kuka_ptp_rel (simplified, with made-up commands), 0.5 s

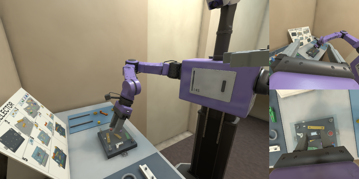R joints 101 55 73 111 -90 -84 -83, 565 -230 73, 46 -9 -88, -19 -98 0, 43. L joints 150 84 53 126 -11 -37 139, 446 145 402, 39 -92 -9, -92 -39 -3, 94. Torso joints 719. Base. Camera 822 230 429, -61 -73 -31, -76 65 -2

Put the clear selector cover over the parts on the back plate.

R: PTP_REL {A1 -0.79, A2 -0.06, A3 -0.60, A4 -0.18, A5 -1.43, A6 1.15, A7 0.02}
R: GRIP(33.3)
